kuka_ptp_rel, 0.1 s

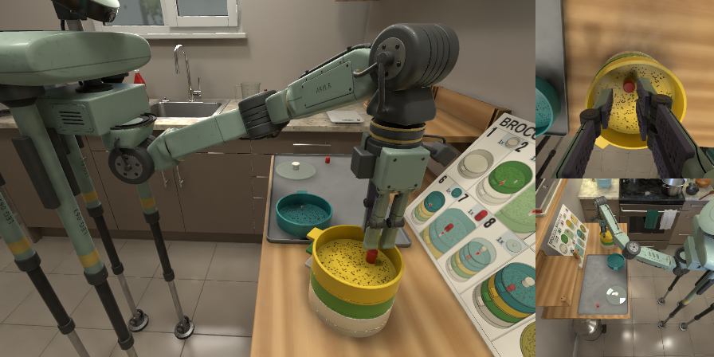R joints -10 109 75 59 -99 -111 112, 793 -224 143, 1 -1 -100, 25 -97 1, 27. Torso joints 619. Base. Camera 694 -576 414, -17 86 -48, 98 19 -1

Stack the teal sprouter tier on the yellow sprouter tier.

PTP_REL {A1 -4.22, A2 0.27, A3 -1.15, A4 5.43, A5 -1.03, A6 2.31, A7 0.80}
SET_torso({t1 -1.7})
